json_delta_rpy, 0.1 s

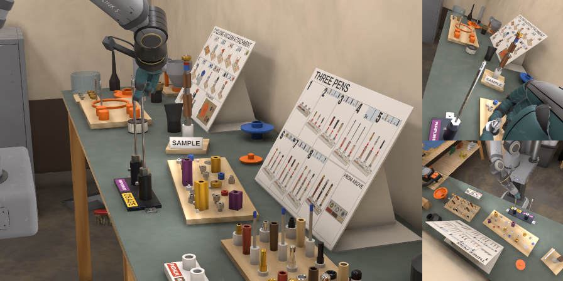R 416 219 1008, -25 21 -95, 57 82 3, 5, tips 14 26 90, 15 50 92, 5 37 57. Base. Camera 144 -1221 1339, 27 92 -28, 96 -29 -1

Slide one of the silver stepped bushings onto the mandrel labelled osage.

{"arm": {"position": {"x": -0.6, "y": -0.4, "z": -19.3}, "grip": 0.03}}
